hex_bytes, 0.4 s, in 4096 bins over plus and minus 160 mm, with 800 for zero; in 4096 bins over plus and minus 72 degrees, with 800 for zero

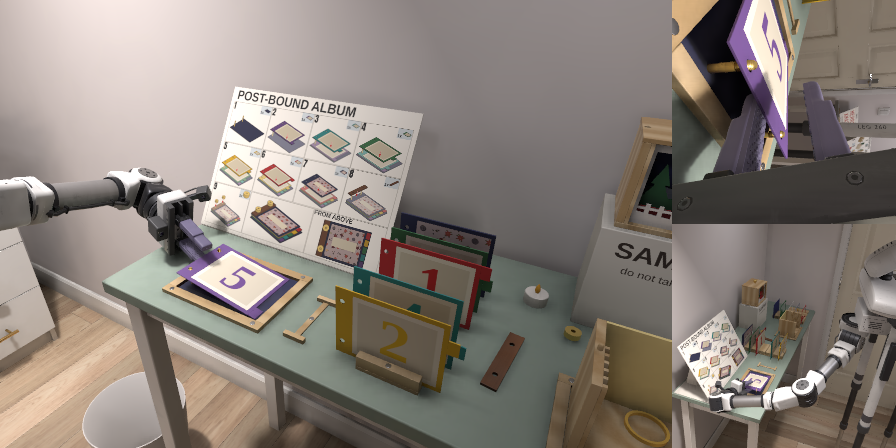R -230 424 665, 69 25 -68, 21 -97 -14, 29. Base. Camera 468, 0 48 88, 100 -1 0

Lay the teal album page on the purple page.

7C87CE729800800800BBA800800800
